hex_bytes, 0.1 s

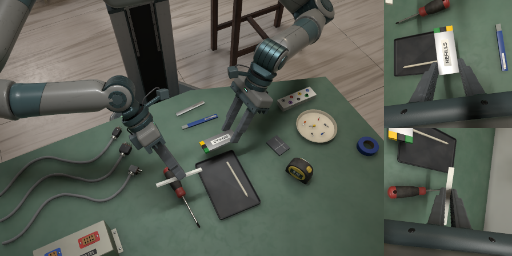R -70 818 401, 48 78 -40, 29 -57 -77, 11. L 75 876 556, -37 86 -35, -42 18 89, 43. Camera 963, -4 83 55, 100 5 0

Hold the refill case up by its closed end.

800800800800800800FFF8507468008BB82488CBD8
